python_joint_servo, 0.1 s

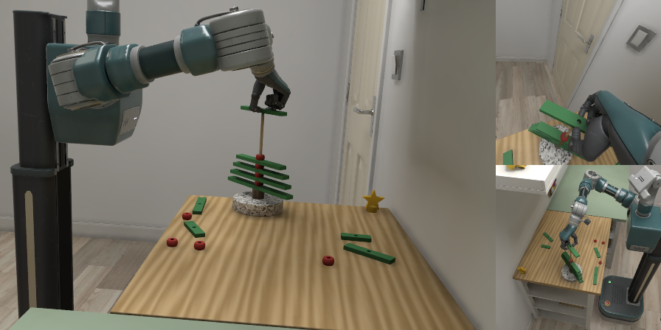R joints 106 17 -89 109 85 -57 60, 416 196 265, -19 19 -96, 72 70 -1, 10, tips 18 29 106, 18 64 108, 6 44 68, -10 42 60, -22 40 55. Torso joints 630. Base. Camera 450 -1143 409, -5 98 -21, 100 6 5
arm.servo_j([1.844, 0.292, -1.545, 1.897, 1.483, -0.990, 1.038])
arm.gripper.move(0.010)
arm.move_thumb(0.018, 0.029, 0.106)
arm.move_index(0.018, 0.064, 0.108)
arm.move_middle(0.006, 0.044, 0.068)
arm.move_ring(-0.010, 0.042, 0.060)
arm.move_little(-0.022, 0.040, 0.055)
torso.move(0.630)
base.move(0.000, 0.000, 0.000)

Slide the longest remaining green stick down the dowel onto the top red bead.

arm.servo_j([1.845, 0.289, -1.550, 1.899, 1.473, -0.990, 1.047])
arm.gripper.move(0.007)
arm.move_thumb(0.017, 0.030, 0.106)
arm.move_index(0.019, 0.060, 0.106)
arm.move_ring(-0.010, 0.041, 0.059)
arm.move_little(-0.021, 0.040, 0.055)
